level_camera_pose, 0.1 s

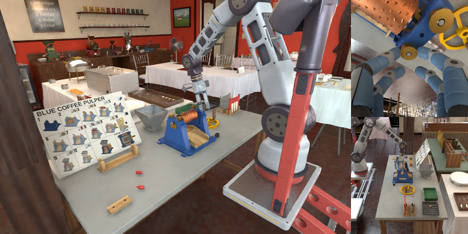R 142 370 1026, 26 96 -3, 10 1 100, 23, tips 18 -20 147, 18 19 148, -18 17 147, -18 -16 146. Base. Camera 550, -1 38 92, 100 3 0
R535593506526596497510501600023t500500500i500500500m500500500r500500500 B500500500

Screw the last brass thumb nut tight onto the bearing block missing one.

R535593507526596497510501600009t500507497i500489496m500492497r500507497
